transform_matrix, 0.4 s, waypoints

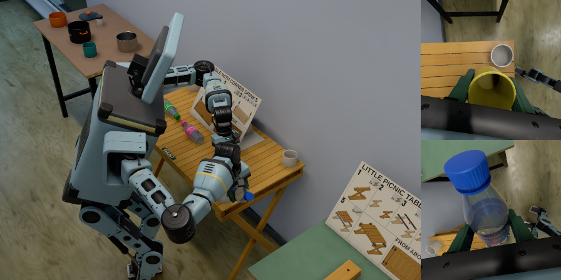R 444 -318 1003, 22 -3 -98, -88 -44 -18, 56. L 443 -24 916, 7 -30 -95, -97 -25 1, 56. Base. Camera 211 -1506 2251, 8 77 -63, 99 -11 -1
right matrix: 0.426 -0.878 0.219 0.444 -0.897 -0.442 -0.028 -0.318 0.121 -0.185 -0.975 1.003; gripper: 0.056
left matrix: 0.237 -0.969 0.068 0.443 -0.923 -0.246 -0.295 -0.024 0.303 0.007 -0.953 0.916; gripper: 0.056
base: 0.000 0.000 0.000

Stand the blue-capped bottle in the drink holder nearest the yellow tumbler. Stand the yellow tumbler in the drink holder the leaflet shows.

right matrix: 0.426 -0.878 0.220 0.444 -0.897 -0.442 -0.028 -0.318 0.121 -0.185 -0.975 1.004; gripper: 0.046
left matrix: 0.237 -0.969 0.066 0.423 -0.924 -0.246 -0.294 -0.025 0.302 0.009 -0.953 0.904; gripper: 0.046
